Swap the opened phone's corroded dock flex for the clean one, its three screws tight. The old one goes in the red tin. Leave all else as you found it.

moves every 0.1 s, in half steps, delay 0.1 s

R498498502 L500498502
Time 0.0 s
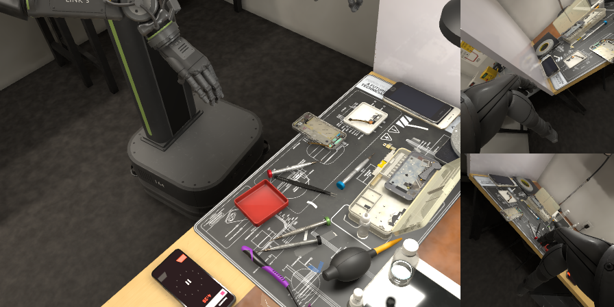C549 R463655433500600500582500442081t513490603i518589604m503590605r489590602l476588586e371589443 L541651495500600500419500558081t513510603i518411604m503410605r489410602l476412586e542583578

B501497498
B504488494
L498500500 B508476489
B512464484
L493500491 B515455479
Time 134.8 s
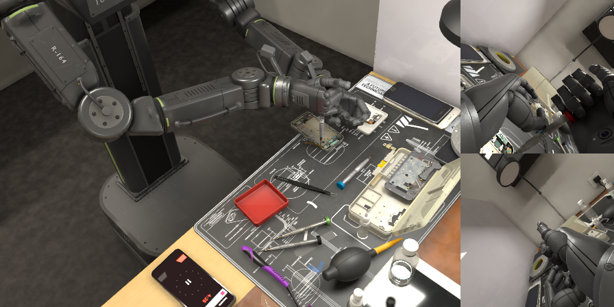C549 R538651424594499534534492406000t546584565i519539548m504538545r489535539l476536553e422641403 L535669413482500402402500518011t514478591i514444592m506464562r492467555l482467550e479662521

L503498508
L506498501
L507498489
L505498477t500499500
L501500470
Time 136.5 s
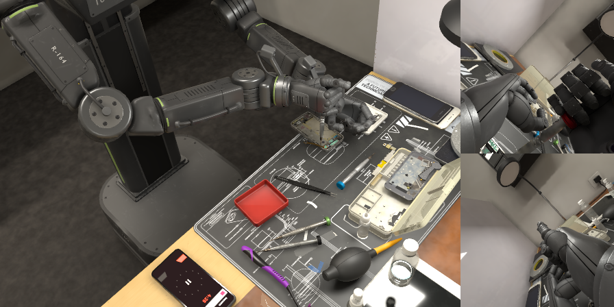C549 R538651424594499535534492406000t546584565i519539548m504538545r489535539l476536553e422641403 L537670409482500402402500518012t514478591i514444592m506464562r492467555l482467550e480662517

L503498544500532500500e556478550
L490500535500542500500e561474543
L475500529500548500500e556472536
L460498523500548500500e547476527
L452496520500548500500e542478517
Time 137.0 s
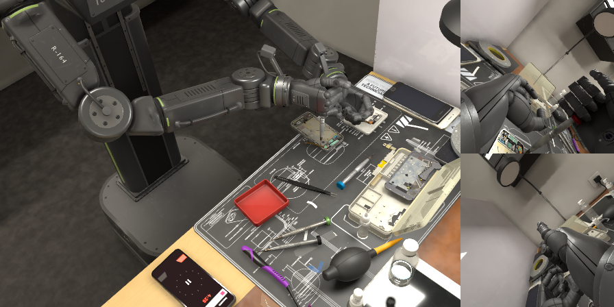C549 R538651424594499535534492406000t546584565i519539548m504538545r489535539l476536553e422641403 L536670418461500408408500539012t514478591i514444592m506464562r492467555l482467550e489658526

L453498509500550500500e542478501
L459498497500548498500e542480481
L468498486500538498500e537484470
L474498483500526500500
L480498484500514500500
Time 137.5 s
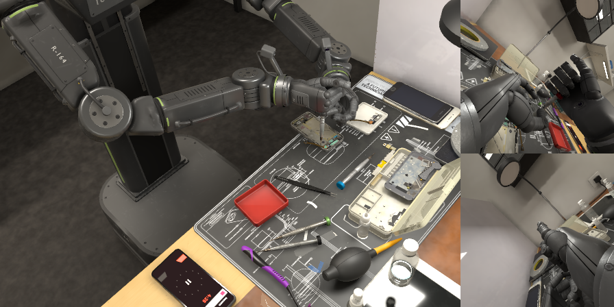C549 R538651424594499535534492406000t546584565i519539548m504538545r489535539l476536553e422641403 L526670419433500426426500567012t514478591i514444592m506464562r492467555l482467550e497654527

L484498488
hold
hold
L496498498
hold
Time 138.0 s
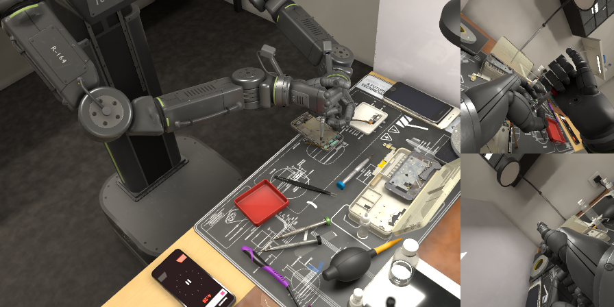C549 R538651424594499535534492406000t546584565i519539548m504538545r489535539l476536553e422641403 L524670417429500430430500571012t514478591i514444592m506464562r492467555l482467550e498653524

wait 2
Lt500497500i500503500
Lt501495500i501505500
Li501506500
Li501506500
Li501506500
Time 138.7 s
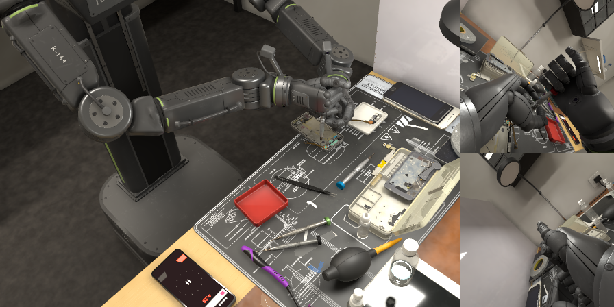C549 R538651424594499535534492406000t546584565i519539548m504538545r489535539l476536553e422641403 L523670417429500430430500571006t515475591i515448592m506464562r492467555l482467550e498653524

Lt500498500i501506500
Li500506500
Lt500497499i500500499
Lt500496500
Lt500499499i501503498
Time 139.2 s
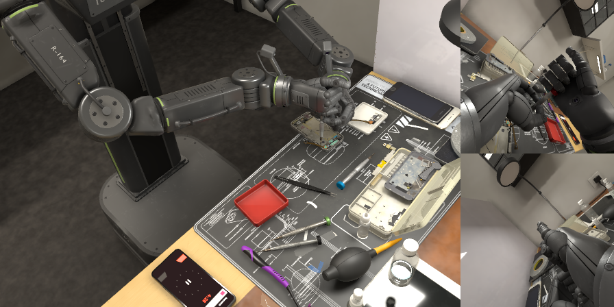C549 R538651424594499534534492406000t546584565i519539548m504538545r489535539l476536553e422641403 L524670417429500430430500571001t515472591i515453593m506464562r492467555l482467550e498653524

Lt500498498i501507497m500500499r500500499
Lt500496497i501510496m500500497r500500498l500500498
Lt500494497r500500497l501500498
Lm500500497
Lm500500497r500500498l501500498
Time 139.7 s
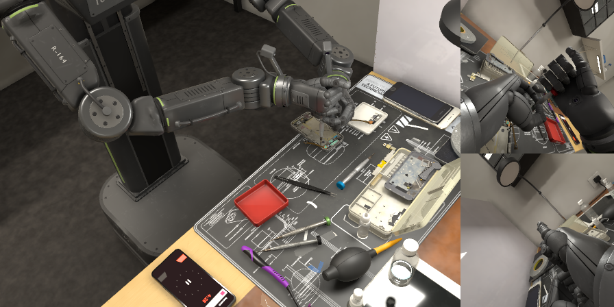C549 R538651424594499534534492406000t546584565i519539548m504538545r489535539l476536553e422641403 L524670417429500430430500571000t515471590i516455592m506464560r492467554l482467548e498653524

Lt501494497r500500498
Lm500500497r500500498l500500498
hold
Lm500500497r500500498l500500498
hold
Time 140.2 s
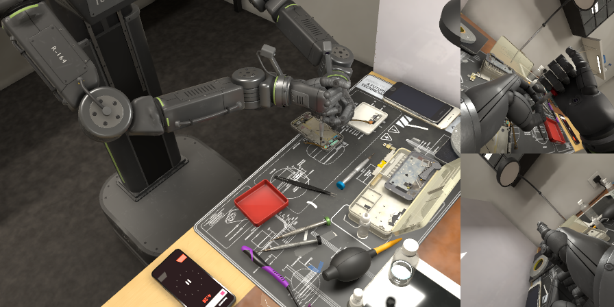C549 R538651424594499534534492406000t546584565i519539548m504538545r489535539l476536553e422641403 L524670417429500430430500571000t515471590i516455592m506464556r492467551l483467546e498653524

hold
Lm500499498r499499498l500499499
hold
hold
hold
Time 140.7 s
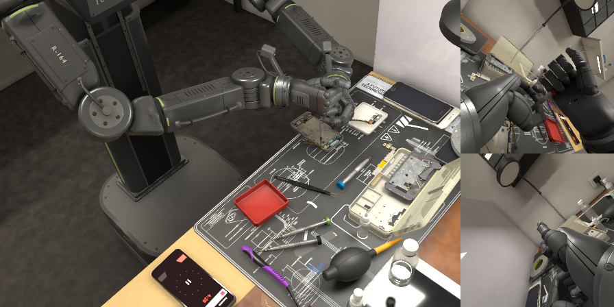C549 R538651424594499534534492406000t546584565i519539548m504538545r489535539l476536553e422641403 L523670417429500430430500571000t515471590i516455592m506463553r492466548l482467544e498653524

Lr500499499l500499499e514492502
Le527484507
Le535476510
hold
L498500502
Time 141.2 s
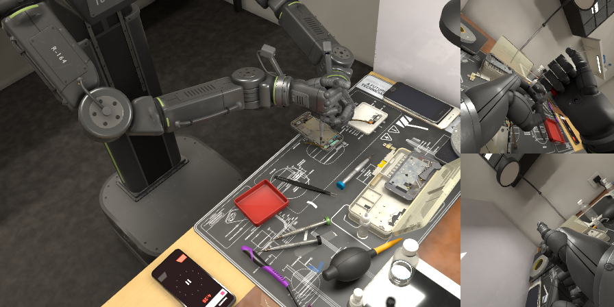C549 R538651424594499534534492406000t546584565i519539548m504538545r489535539l476536553e422641403 L523670417429500430430500571000t515471590i516455592m506463553r492465547l482465543e502651525

L496502500500494500500
L496500500500482500500
L496500502500468500500
L496500502500460500500
L496500502500456500500
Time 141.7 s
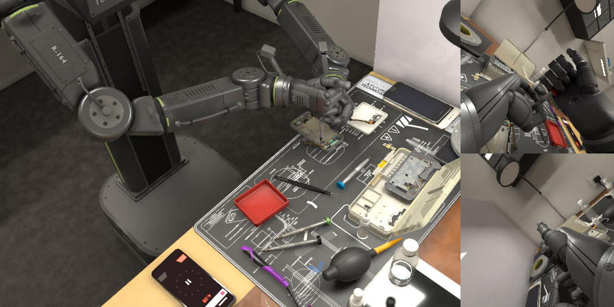C549 R538651424594499534534492406000t546584565i519539548m504538545r489535539l476536553e422641403 L524670417435500424424500565000t515471590i516455592m506463553r492465547l482465543e500652528

L496500502500456500500
L496500502500454500500
L496500502498454500500
L496500500498454500500
L496500500500456500500
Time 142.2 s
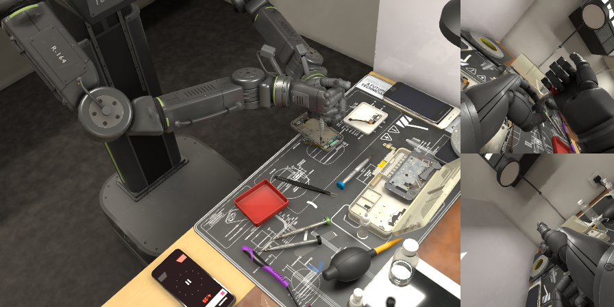C549 R538651424594499534534492406000t546584565i519539548m504538545r489535539l476536553e422641403 L524670416465500406406500535000t515471590i516455592m506463553r492465547l482465543e481660530

L496498500500456500500
L496498502500454500500
L498500502500454500500
L496500502500454500500
L496500502500460500500
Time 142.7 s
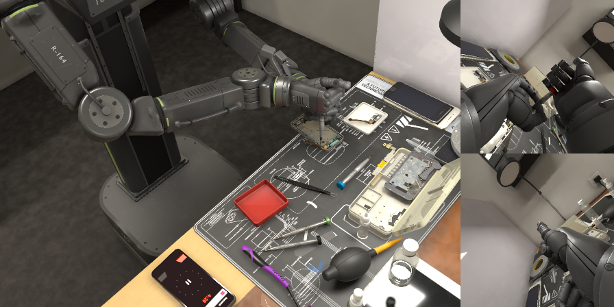C549 R538651424594499535534492406000t546584565i519539548m504538545r489535539l476536553e422641403 L525670416493500400400501507000t515471590i516455592m506463553r492465547l482465543e462664522

hold
hold
hold
L500498502
hold
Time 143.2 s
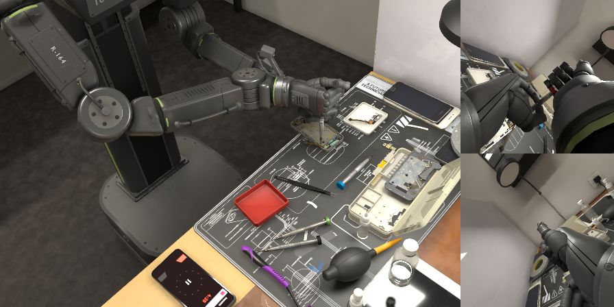C549 R538651424594499535534492406000t546584565i519539548m504538545r489535539l476536553e422641403 L525670417510500401401501490000t515471590i516455592m506463553r492465547l482465543e446663511

hold
hold
hold
Lt500495498i501506497r500499500
Lt500498499i500502499
Lt500501500i500499500r500501500
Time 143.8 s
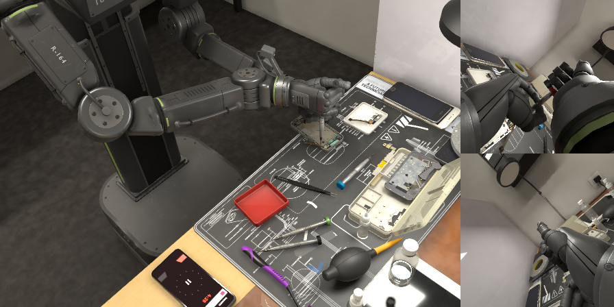C549 R538651424594499535534492406000t546584565i519539548m504538545r489535539l476536553e422641403 L525670417510500401401500490000t515471590i516455592m506463553r492465547l482465543e446663511

Lt500501500r500501500
Lt500502500i500498500
Lt500502500i500498500
Lt500505500i499494499m500500501r500500501l500500501
Lt499508501i498490499m500501505r500501502l500500502
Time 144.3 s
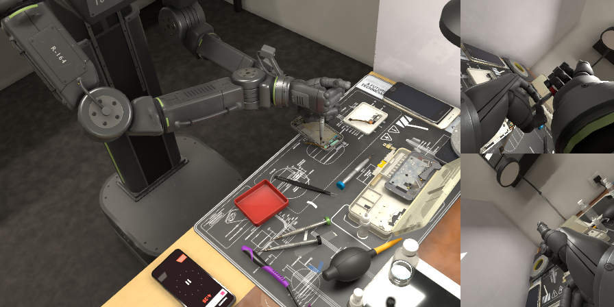C549 R538651424594499535534492406000t546584565i519539548m504538545r489535539l476536553e422641403 L525670417510500401401500490004t515474590i516452592m506463553r492466547l482465543e446663511

Lt499505501m500501507r500501505l500501503
Lt499501500i499495500m499501507l501502505
Lm499500505
Lr500500502l500500503
Lr500500502l500500502
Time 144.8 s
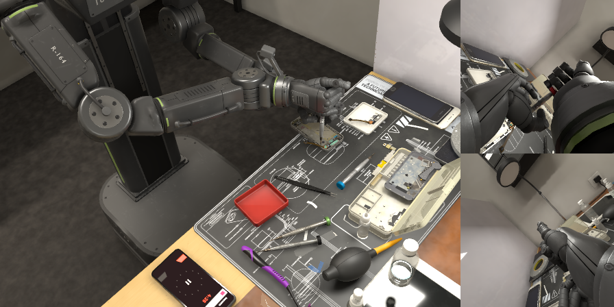C549 R538651424594499535534492406000t546584565i519539548m504538545r489535539l476536553e422641403 L525670417510500401401500490012t514479590i514443592m505464560r492467552l482467548e446663511

L500498500500512500500m500500501
L500498500500526500500r500500502
R498500502 L500498500500538500500
L500500502500544500500
L500500502500546500500
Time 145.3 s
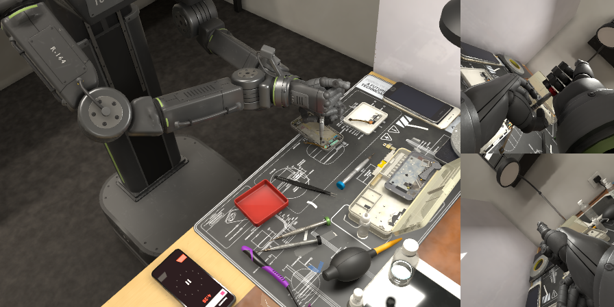C549 R538651424594499535534492406000t546584565i519539548m504538545r489535539l476536553e422641403 L525669416499500400400501501012t514478590i514443592m505464562r492467555l482467550e457665519

L500502502500544500500
L500500502500544500500
L500500502502544500500
L500498502502546500500
L502500502502546500500
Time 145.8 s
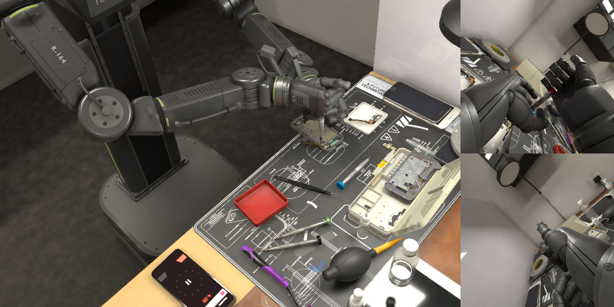C549 R538651424594499535534492406000t546584565i519539548m504538545r489535539l476536553e422641403 L524669416467499405405501533012t514478590i514443592m505464562r492467555l482467550e481660529

L502498502500546500500e567474490
L500500500500544500500
L498500500502544500500
L498498500502542500500
L500498500502532500500
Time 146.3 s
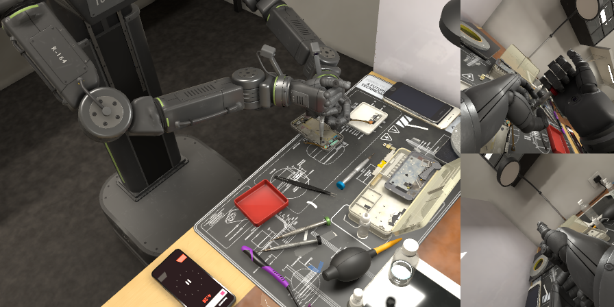C549 R538651424594499535534492406000t546584565i519539548m504538545r489535539l476536553e422641403 L523670417439499421421500561012t514478590i514443592m505464562r492467555l482467550e495655528

hold
hold
hold
hold
Lt500498500i500502500
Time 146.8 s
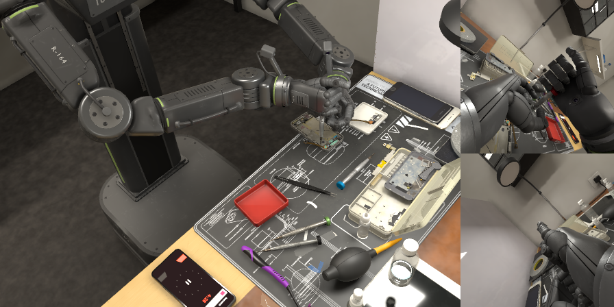C549 R538651424594499535534492406000t546584565i519539548m504538545r489535539l476536553e422641403 L523670417428500431431500572012t514478590i514443592m505464562r492467555l482467550e500652525

Lt501495500i501505500
hold
Li501505500
Li500505500
L498498500t500499500i500505500
Lt500498500i501505500
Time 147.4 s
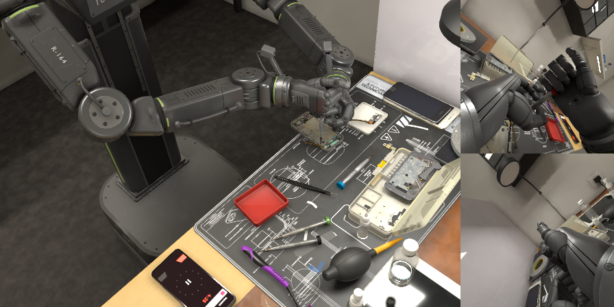C549 R538651424594499535534492406000t546584565i519539548m504538545r489535539l476536553e422641403 L523670417428500430430500572004t515473590i515449592m505464562r492467555l482467550e500652525

Lt500498500i501505500
Lt500497500i501505499
Lt500501500i500501499
Lt500498499i500503498
Lt500495497i500505496m500500498r500500498l500500498
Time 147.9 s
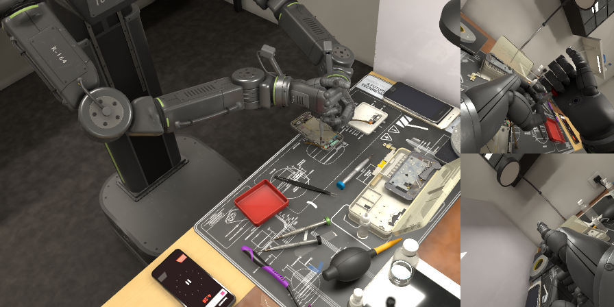C549 R538651424594499535534492406000t546584565i519539548m504538545r489535539l476536553e422641403 L524670417428500430430500572000t515472591i516454592m505464562r492467555l482467550e500652525

Lt501493497i501507496m500500497l501500498
Lr500500497
Lm500500497l501500498
Lm500500497r500500498
Lr500500498l500500498
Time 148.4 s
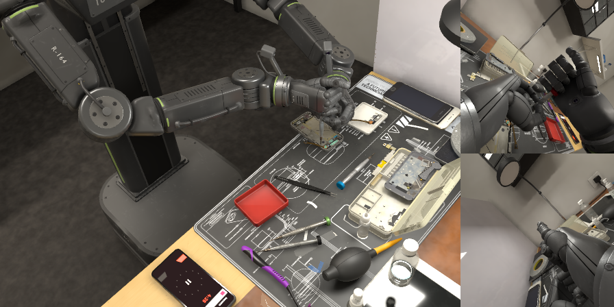C549 R538651424594499534534492406000t546584565i519539548m504538545r489535539l476536553e422641403 L524670417428500430430500572000t515471590i516455591m505464559r492467552l483467548e500652525

Lt500494497m500500497r500500498l500500498
hold
Lm500500498r500500498l500500498
hold
Lt501494498m500499498r500499498l500499499
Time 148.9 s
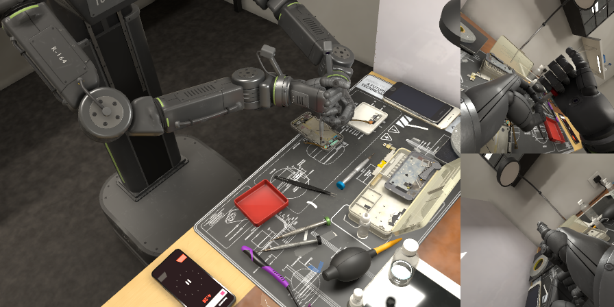C549 R538651424594499534534492406000t546584565i519539548m504538545r489535539l476536553e422641403 L523670417428500430430500572000t515470590i516455591m505464555r492467549l482467545e500652525

hold
Le506496499
Le512490501
Le519486504
Lr499499499l500499499
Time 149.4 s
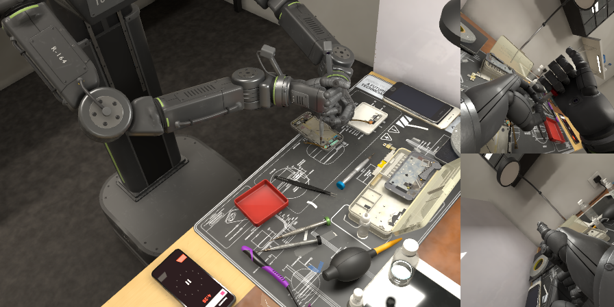C549 R538651424594499534534492406000t546584565i519539548m504538545r489535539l476536553e422641403 L524670417428500430430500572000t515470590i516455591m505463553r492466548l482466544e501652525

L498500500
L496500500500490498500
L496500500500476498500
L496500502500464500500
L496500502500458500500t500494497r500499500
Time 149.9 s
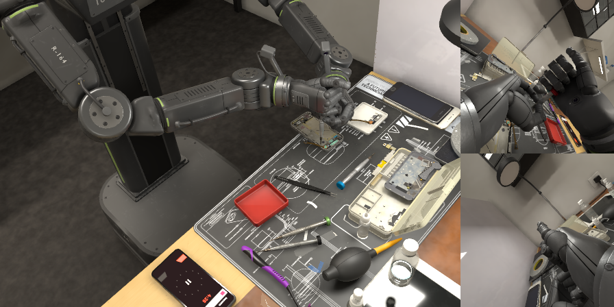C549 R538651424594499535534492406000t546584565i519539548m504538545r489535539l476536553e422641403 L524670417432500427427500568000t515470590i516455591m505463553r491465547l482465543e501652527

L496500500498456500500
L496500500498456500500
L496500500500454500500
R498498500 L496500500500454500500
L496500500500456500500
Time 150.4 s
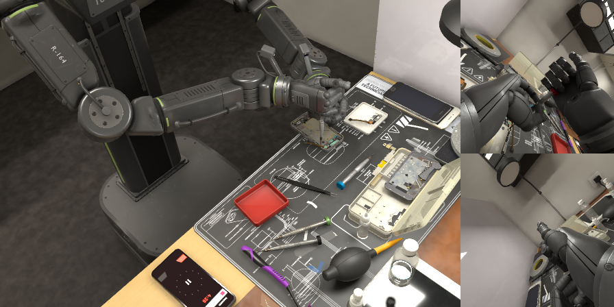C549 R538651424594499535534492406000t546584565i519539548m504538545r489535539l476536553e422641403 L524670417461500408408501539000t515470590i516455591m505463553r491464547l482465543e484659530

L496500500498456500500
L496500500498456500500
L496500500500454500500
L496498500500454500500
L498498500500454500500
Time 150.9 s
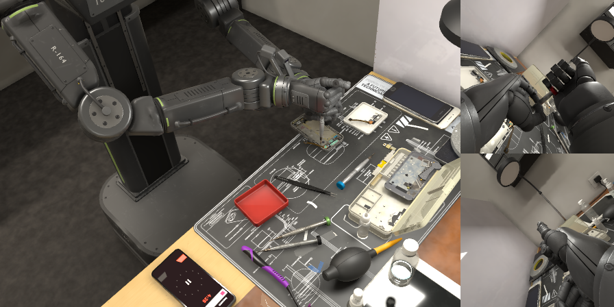C549 R538651424594499535535492406000t546584565i519539548m504538545r489535539l476536553e422641403 L525670417488500401401501512000t515470590i516455591m505463553r491464547l482465543e466664524

L498500500500464500500
hold
R498494500 L498496500
R498486502 L498490500
R500484502
